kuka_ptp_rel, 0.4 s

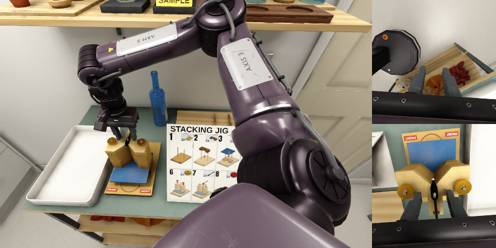R joints 117 37 -124 94 -71 20 16, 523 -215 1044, 0 0 -100, 78 62 0, 45. L joints 127 55 -131 122 -71 12 -119, 410 250 1031, 0 -1 -100, 100 0 0, 30. Torso joints 800. Base. Head -49 46. Camera 110 -60 1512, 45 -52 -72, -75 -66 0

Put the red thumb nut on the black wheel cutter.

R: PTP_REL {A1 6.48, A2 5.33, A3 -5.23, A4 -0.45, A5 -2.31, A6 0.74, A7 -12.71}
L: PTP_REL {A1 0.02, A2 -0.08, A3 0.06, A4 -0.02, A5 -0.04, A6 0.07, A7 0.06}
